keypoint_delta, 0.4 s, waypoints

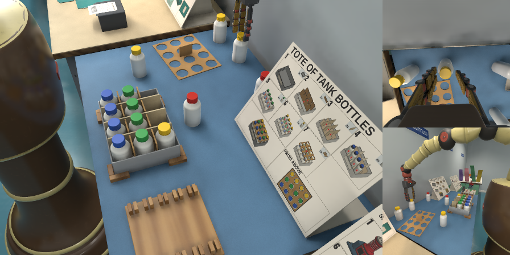R 183 649 1043, 0 100 0, 32 0 -95, 53. Base. Camera 777, 0 75 66, 100 0 0

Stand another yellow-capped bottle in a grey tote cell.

R499505499509499473490500529 B500500500
